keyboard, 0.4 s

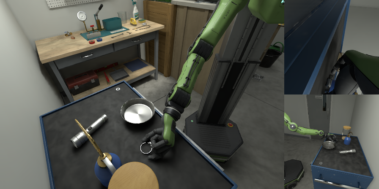R -5 481 249, -85 47 -24, 27 -1 -96, 34, tips 14 13 125, 15 80 125, 6 43 74, -10 40 66. Camera 491, -4 66 75, 100 6 0

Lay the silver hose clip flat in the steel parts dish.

> w1 x8 thumb 0 5 0 index 0 -5 0
